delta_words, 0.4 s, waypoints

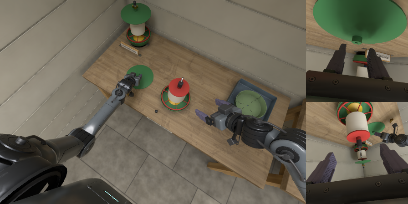R 237 562 193, -32 71 63, -89 0 -46, 94. L -112 833 520, 21 64 74, -96 0 27, 46. Base. Camera 904, 0 93 36, 100 0 0

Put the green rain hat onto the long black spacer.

R right 0 L right 13 down 30 away 35 tipaway 0 B500500500
